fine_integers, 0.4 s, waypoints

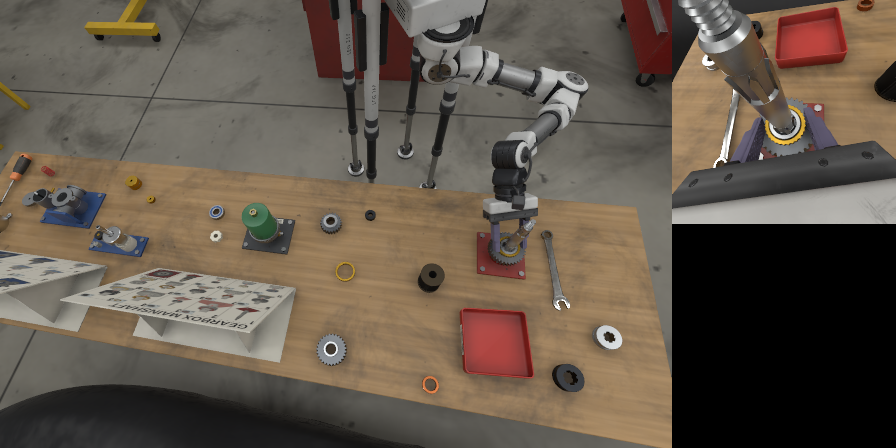R 760 -37 876, 72 -16 -68, -22 -98 -1, 54. Base. Camera 943 -468 1715, -43 5 -90, 32 94 -10
76035,-3706,87631,27848,-3124,12259,5437,0,0,0

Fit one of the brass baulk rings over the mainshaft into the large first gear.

76038,-3719,87367,27870,-3142,12264,7037,1,0,0
